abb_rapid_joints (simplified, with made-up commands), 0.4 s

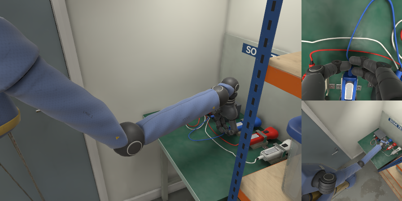R joints 30 13 23 68 -13 -96 -69, 859 -593 32, 6 -3 -100, 56 83 1, 0, tips 0 -13 159, 15 3 160, -15 10 160. Torso joints 918. Base. Camera -77 -792 748, 71 49 -50, 54 -84 -5
MoveAbsJ [29.8,12.8,23.3,67.6,-13.4,-96.1,-68.8], v10, fine, tool0;
g_MoveTo 0.0;
Set_thumb [0.0,-12.8,159.2];
Set_index [15.2,2.9,160.1];
Set_middle [-15.2,10.5,160.2];
Set_torso [918.1];
Set_base [0.0,0.0,0.0];

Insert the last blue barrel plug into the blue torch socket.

MoveAbsJ [31.1,13.4,23.0,65.4,-13.3,-95.3,-68.9], v30, fine, tool0;
Set_thumb [0.0,7.8,144.2];
Set_index [15.2,-12.7,148.5];
Set_middle [-15.2,-7.6,149.3];
Set_base [0.1,-0.1,0.0];
